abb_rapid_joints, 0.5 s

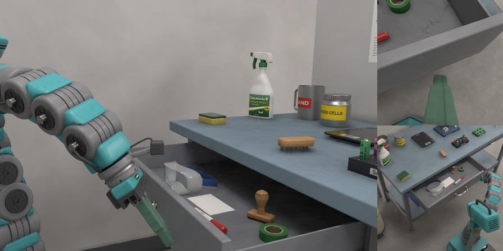R joints 57 -4 8 26 1 20 149, 321 -355 58, 50 -26 -83, -47 -88 0, 0. Torso joints 209. Camera 103 -919 378, 41 90 -18, 91 -41 1
MoveAbsJ [57.2,-3.7,8.1,25.7,0.9,19.6,149.3], vmax, fine, tool0;
g_MoveTo 0.0;
Set_torso [209.2];

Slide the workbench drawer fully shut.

MoveAbsJ [52.2,-2.7,7.4,25.9,4.2,17.0,149.6], vmax, fine, tool0;
